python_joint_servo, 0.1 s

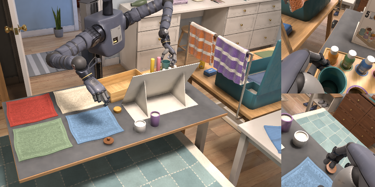R joints -32 83 52 79 89 -69 -1, 464 -648 161, 8 12 -99, 97 -24 5, 45, tips 15 17 124, 24 77 125, 6 77 126, -10 40 66, -22 39 60. L joints -57 136 43 127 43 -29 136, 487 72 85, -4 -64 -77, -98 -11 15, 53, tips 15 -11 124, 24 -78 126, 6 -80 125, -10 -43 56, -22 -42 50. Torso joints 579. Base. Camera 1239 -1654 1004, -41 74 -53, 87 50 3
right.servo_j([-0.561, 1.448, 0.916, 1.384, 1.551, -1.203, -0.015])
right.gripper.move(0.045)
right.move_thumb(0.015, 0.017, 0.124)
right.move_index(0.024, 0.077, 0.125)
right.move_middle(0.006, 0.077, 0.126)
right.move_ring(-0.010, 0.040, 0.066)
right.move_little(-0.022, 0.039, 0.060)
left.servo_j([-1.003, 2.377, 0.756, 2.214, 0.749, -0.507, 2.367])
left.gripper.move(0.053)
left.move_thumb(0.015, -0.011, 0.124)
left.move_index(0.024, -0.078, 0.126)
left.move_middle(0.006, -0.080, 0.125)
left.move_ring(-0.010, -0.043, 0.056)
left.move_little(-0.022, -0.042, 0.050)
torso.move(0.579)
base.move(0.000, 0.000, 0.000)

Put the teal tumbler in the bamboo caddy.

right.gripper.move(0.044)
right.move_ring(-0.010, 0.040, 0.065)
right.move_little(-0.021, 0.039, 0.060)
left.servo_j([-1.025, 2.375, 0.763, 2.211, 0.727, -0.512, 2.374])
left.gripper.move(0.038)
left.move_thumb(0.017, -0.038, 0.119)
left.move_index(0.022, -0.063, 0.123)
left.move_middle(0.006, -0.067, 0.122)
left.move_ring(-0.010, -0.043, 0.055)
left.move_little(-0.021, -0.041, 0.051)
